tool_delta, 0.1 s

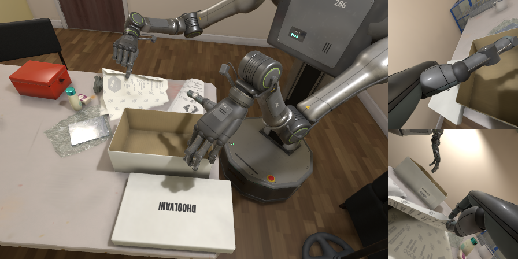R -242 535 782, -17 79 -59, 13 -57 -81, 0, tips 23 48 148, 24 75 153, 8 52 79, -12 50 70, -26 49 63. L 71 490 382, 0 100 0, 78 0 62, 82, tips 146 -24 50, 25 -124 148, 5 -124 149, -15 -125 145, -32 -83 130. Camera 1367, 5 74 67, 100 -7 0

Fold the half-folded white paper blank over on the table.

R500500500t495503500i496484496m500499510r500498509l501498508 L500500500500500500501t500500500l502500500
